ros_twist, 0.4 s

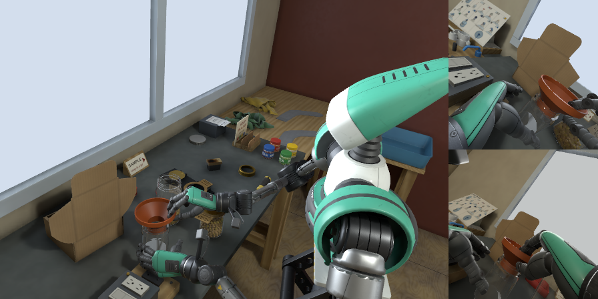R 499 25 153, 71 22 -67, 66 15 74, 5, tips 15 35 124, 24 54 126, 6 55 125, -10 42 56, -22 42 51. L 509 94 89, 47 -80 -37, -86 -51 1, 96, tips 15 12 123, 21 -106 124, 4 -106 125, -13 -107 122, -28 -104 102. Base. Camera 232 819 862, 15 -86 -49, -97 -23 11

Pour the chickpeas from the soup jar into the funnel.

right_twist: {linear: {x: -0.037, y: -0.014, z: 0.044}, angular: {x: 0.01, y: 0.01, z: 0.00}}
right_gripper: {position: 0.029}
right_thumb: {thumb_x: 0.000, thumb_y: -0.018, thumb_z: 0.000}
right_index: {index_x: 0.001, index_y: 0.026, index_z: 0.000}
right_middle: {middle_x: 0.000, middle_y: 0.025, middle_z: 0.000}
right_ring: {ring_x: 0.000, ring_y: -0.006, ring_z: 0.016}
right_little: {little_x: 0.001, little_y: -0.003, little_z: 0.011}
left_twist: {linear: {x: 0.000, y: 0.000, z: 0.000}, angular: {x: 0.00, y: 0.00, z: 0.00}}
left_gripper: {position: 0.096}
left_thumb: {thumb_x: 0.000, thumb_y: 0.000, thumb_z: 0.000}
left_index: {index_x: 0.000, index_y: 0.000, index_z: 0.000}
left_middle: {middle_x: 0.000, middle_y: 0.000, middle_z: 0.000}
left_ring: {ring_x: 0.000, ring_y: 0.000, ring_z: 0.000}
left_little: {little_x: 0.000, little_y: 0.000, little_z: 0.000}
cmd_vel: {linear: {x: 0.000, y: 0.000}, angular: {z: 0.000}}
